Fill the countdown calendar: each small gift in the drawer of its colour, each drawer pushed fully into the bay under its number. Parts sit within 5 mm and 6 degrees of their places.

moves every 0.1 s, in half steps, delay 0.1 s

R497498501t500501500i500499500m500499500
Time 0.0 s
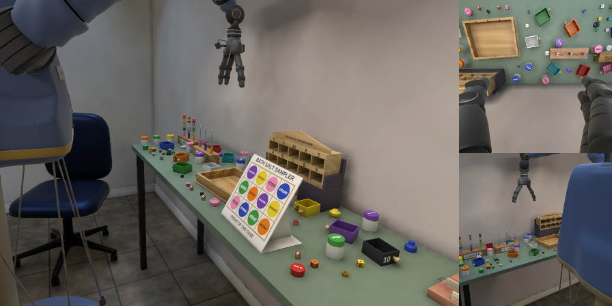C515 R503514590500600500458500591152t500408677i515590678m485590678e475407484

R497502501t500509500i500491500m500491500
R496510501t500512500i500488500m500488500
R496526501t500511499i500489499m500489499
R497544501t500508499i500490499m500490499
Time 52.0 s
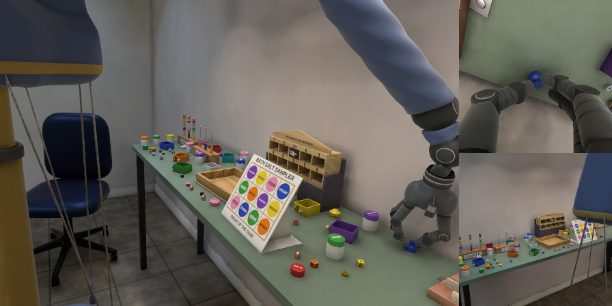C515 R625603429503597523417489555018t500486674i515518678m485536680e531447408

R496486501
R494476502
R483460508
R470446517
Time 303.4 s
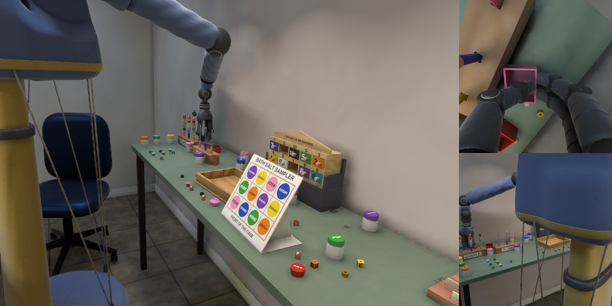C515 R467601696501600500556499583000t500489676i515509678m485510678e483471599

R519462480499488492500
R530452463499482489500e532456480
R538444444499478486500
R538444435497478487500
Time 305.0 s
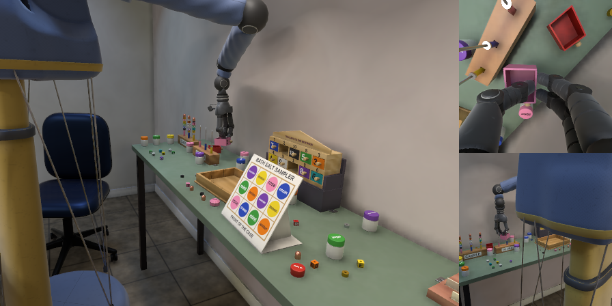C515 R499583630508600498549498587000t500489676i515509678m485510678e516452537

R525496375499518504500e514492382
R506502376499522504500
R484516381501524506500
R469528389502524504500
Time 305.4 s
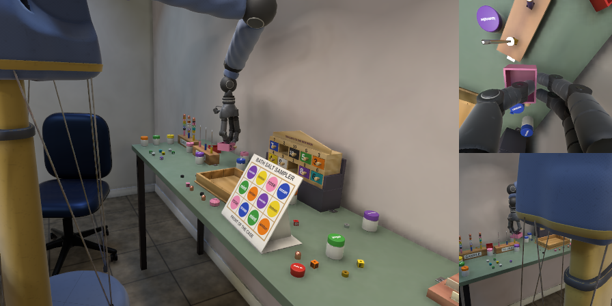C515 R500586600504600497564499577000t500489676i515509678m485510678e518452511

R464538411500520503500e492520418
R469540433500516503500e492518444
R474536456500512503500e493516461
R480532465503510503500
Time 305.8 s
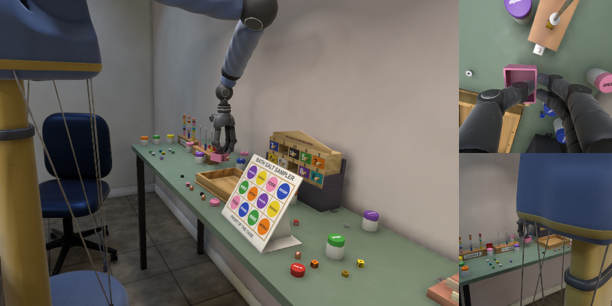C515 R495594587502600498572500569000t500489676i515509678m485510678e516456498

R482530462503510503500
R480530452503512503500
R480524458503510503500
R486516470502508501500
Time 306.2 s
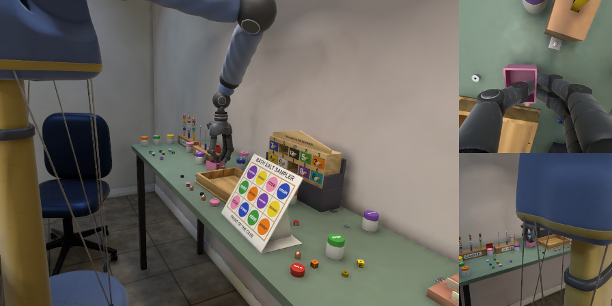C515 R491600578500600500577500564000t500489676i515509678m485510678e514459489

R491510485
R495508493
hold
hold
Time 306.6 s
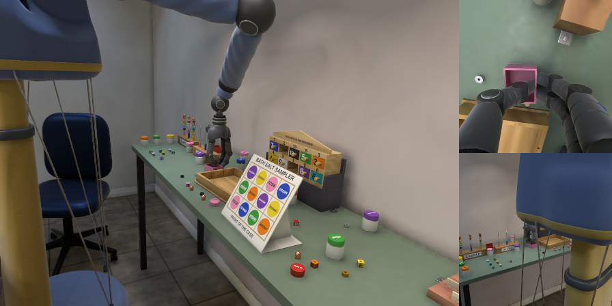C515 R491602577500600500578500563000t500489676i515509678m485510678e513460487

hold
Rt500506497i500495498m500495498
R497498500t500499500i500499500m500499500
R497494500t500499500i500502500m500502500
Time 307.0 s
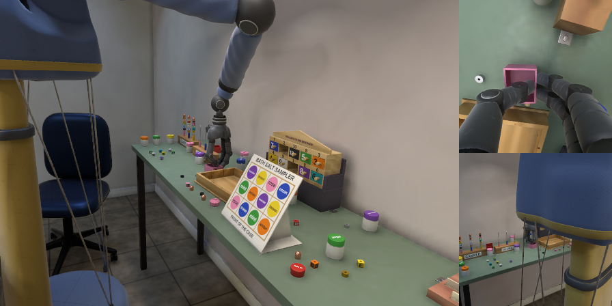C515 R491602577500600500578500563000t500487676i515509678m485510678e513460487

R497488500t500498500i500503500m500503500
R497476500t500497500i500504500m500504500
R496466499t500494500i500507500m500506500e502482491
R497468500e502482494
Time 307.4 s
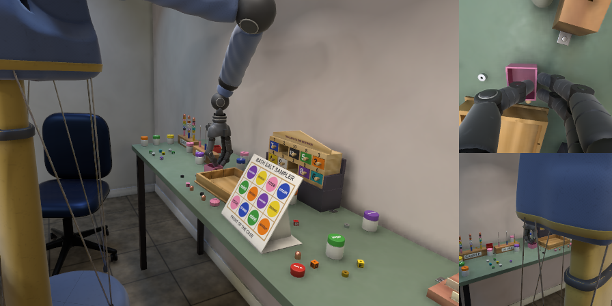C515 R491597577500600500578500563010t500483677i515515678m485516678e513458486

R497478500e502486494
R498490499
hold
hold
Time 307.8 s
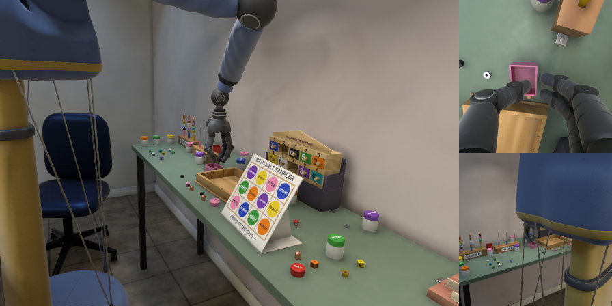C515 R491595577500600500578500563014t500481677i515518678m485518678e514456486

hold
R497486503t500496500i500504500m500504500
R495472509t500487500i500512500m500512500
R495454519t500480500i500520500m500520500
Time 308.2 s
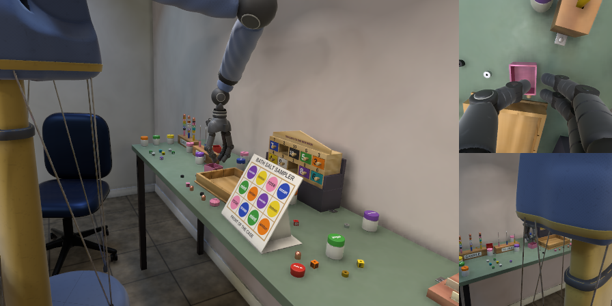C515 R491593577500600500578500563024t500476677i515522679m485522678e514455486

R493436533t500480500i500520500m500520500
R492418551
R492406563e514462545
R490400575e516458560
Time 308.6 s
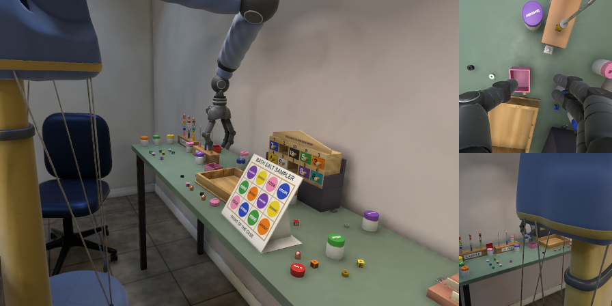C515 R490574589500600501578499563063t500456677i515542679m485542678e516449492

R490402582e514462568
R486414592497492500500e512470583
R487430601500482500500e509464596
R488452609500468500500e507450612
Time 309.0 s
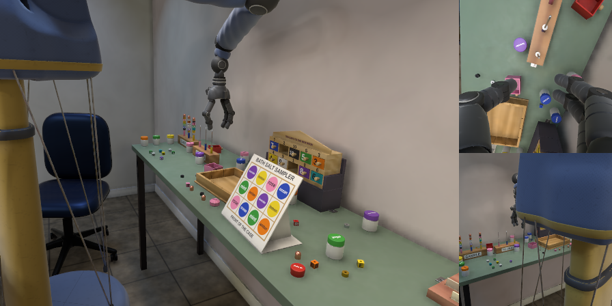C515 R488558609500600501572499570063t500456677i515542679m485542678e519441509

R488472612500454500500e501438625
R488496612498446499500e493448631
R488518609500446500500e488480622
R489540602500446500500
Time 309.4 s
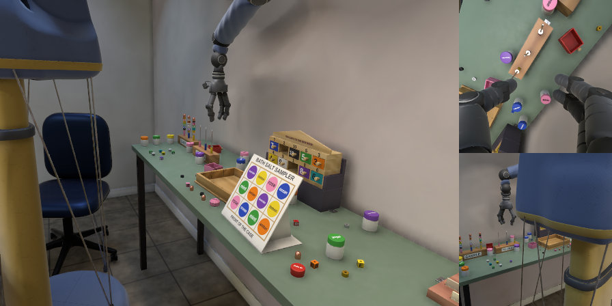C515 R486560633500600499540501592063t500456677i515542679m485542678e518430537

R489556592501444498500
R491568583503444500500
R489582574503446500500
R491588568503448500500
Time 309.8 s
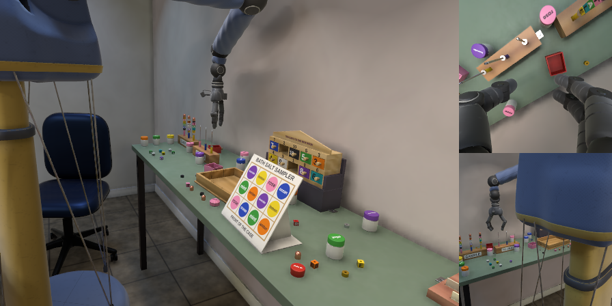C515 R485573649499600499505501600063t500456677i515542679m485542678e513438557

R491590562501452498500
R493582549501468498500
R494568536503482497500
R496548520504492498500
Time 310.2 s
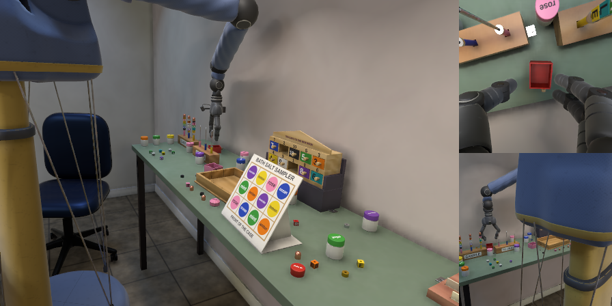C515 R483592661500600499478501598063t500456677i515542679m485542678e506448571

R496532507
R497514500
hold
hold
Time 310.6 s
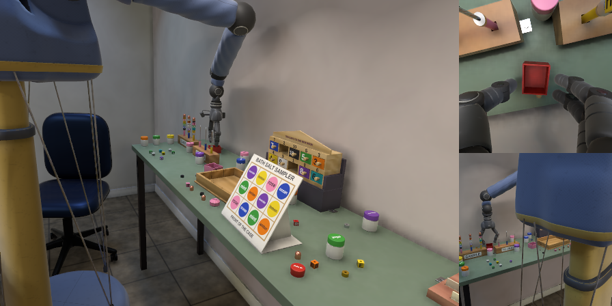C515 R483595661500600500478500598063t500456677i515542679m485542678e506452572

hold
R496502502
R493510502
R494520501498500499500
R496528499
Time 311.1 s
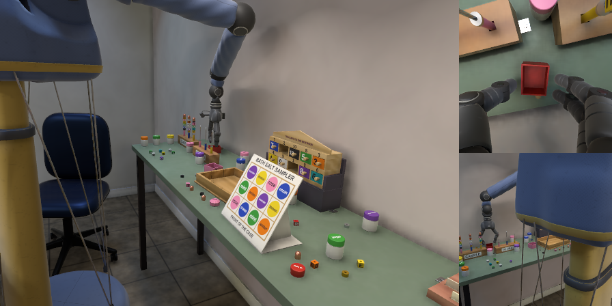C515 R483597662500600500478500598063t500456677i515542679m485542678e505454573

R497528500
R498524499500500500500
R498512499
hold
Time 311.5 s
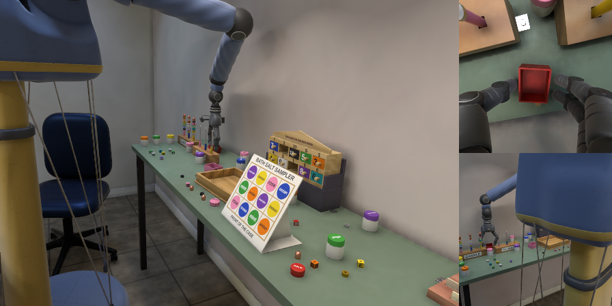C515 R483603661500600500478501598063t500456677i515542679m485542678e504457573

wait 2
R497498500
Rt500505500i500494500m500495500
hold
Rt500505500i500494500m500495500
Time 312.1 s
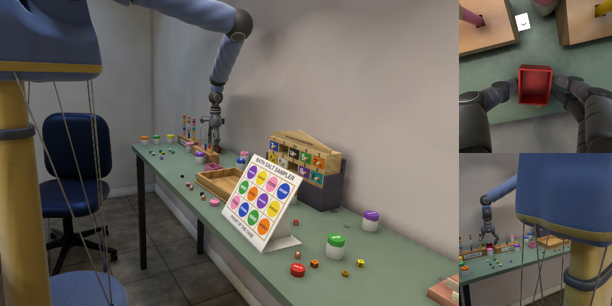C515 R483603662500600500478500598057t500460677i515538679m485539678e504457573

Rt500505500i500494500m500495500
Rt500505500i500494500m500495500
Rt500501500i500499500m500495500
Rt500503499i500497499m500498500
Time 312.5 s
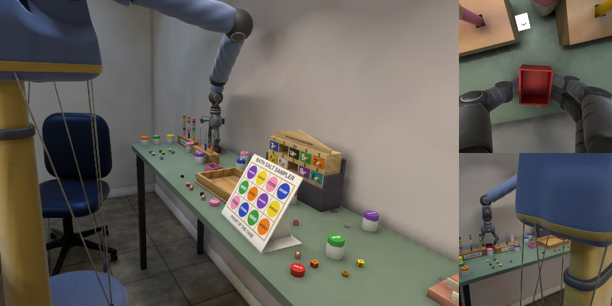C515 R483603662500600500478500598051t500462677i515535679m485535678e504457573

Rt500509498i500493498m500495499
Rt500515496i500489497m500491497
Rt500515496i500488497m500490497
Rt500515496i500488497m500490497
hold
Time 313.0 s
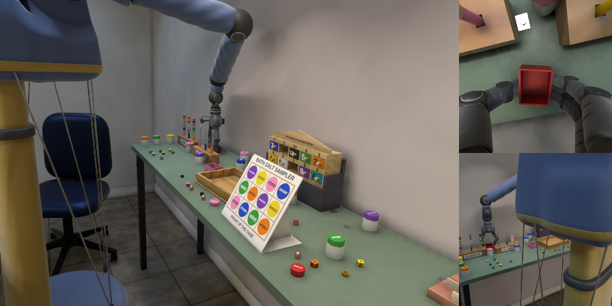C515 R483603662500600500478500598048t500464676i515534678m485534678e504457573

hold
R499490494
R503484487499500502500
R510484475499502502500
R514488465497504503500e513490475
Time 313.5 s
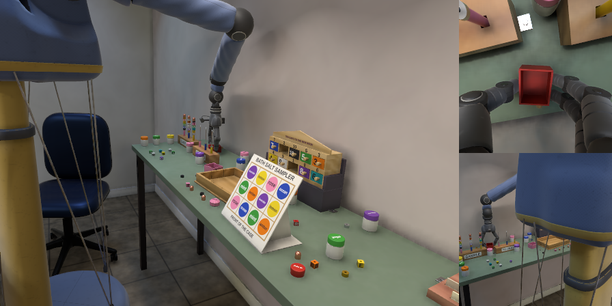C515 R484602660500600499478501598048t500464676i515534678m485534678e505456571

R513482462
R512472463497504500500
R517460451
R522450435499504502500
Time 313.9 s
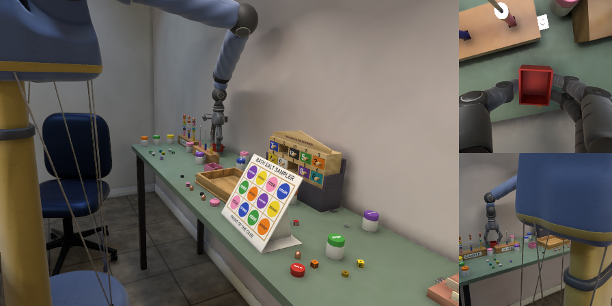C515 R488596650499600498481502598048t500464676i515534678m485534678e509452562

R528446419e532466417
R526452408499504502500e529464410
R531456396499504502500e528464396
R534460386499504502500e525470381
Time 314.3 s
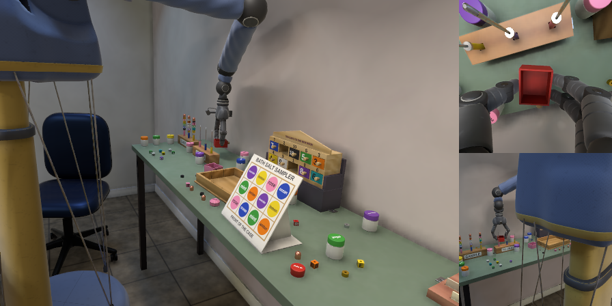C515 R493587634498600498484501599048t500464676i515534678m485534678e516443542

R534462380499504502500e519474379
R533464377499504502500e513474374
R532466376e506476376
R532464376499502502500e500476371
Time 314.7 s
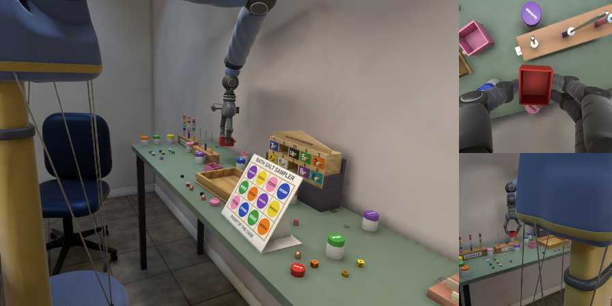C515 R501580608497600499486501599048t500464676i515534678m485534678e519437514

R531464378499502502500e493476370
R531464378e486478369
R531464378499502502500e479478371
R531464378
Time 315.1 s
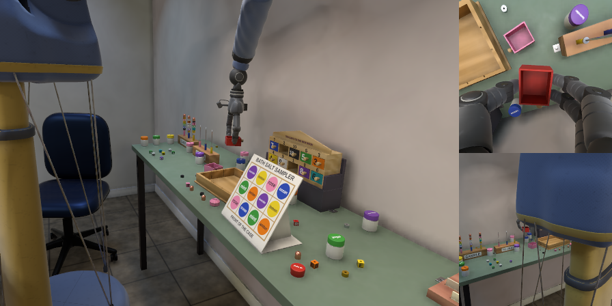C515 R509571578497600499488500599048t500464676i515534678m485534678e516432485

R531464378500502500500
R528462378500504500500
R528462378
R528462378497506500500
